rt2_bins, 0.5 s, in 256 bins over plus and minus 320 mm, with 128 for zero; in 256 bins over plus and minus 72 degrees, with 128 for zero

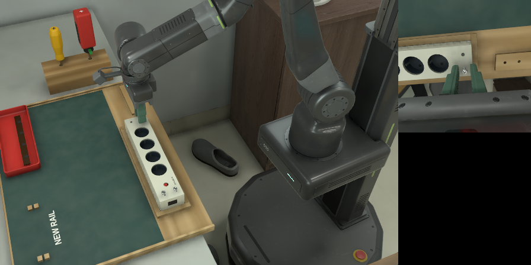R 517 -170 70, 0 0 -100, -8 -100 0, 19. Camera 789 701 910, -32 -63 -71, -89 45 0

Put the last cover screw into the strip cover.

0 127 116 138 128 128 128 211
